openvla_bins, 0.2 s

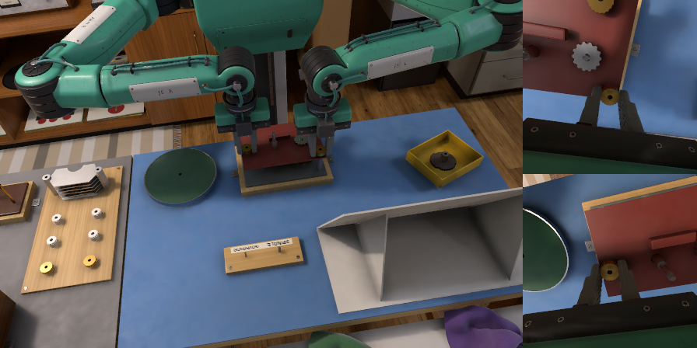R -33 -61 963, 7 65 76, 99 -13 2, 22. L 131 -56 941, 8 65 76, 99 -14 2, 24. Base. Camera 784, -7 -65 -76

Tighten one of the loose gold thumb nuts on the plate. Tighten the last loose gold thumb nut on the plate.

128 128 128 132 188 196 0 128 128 128 134 187 197 0 128 128 128
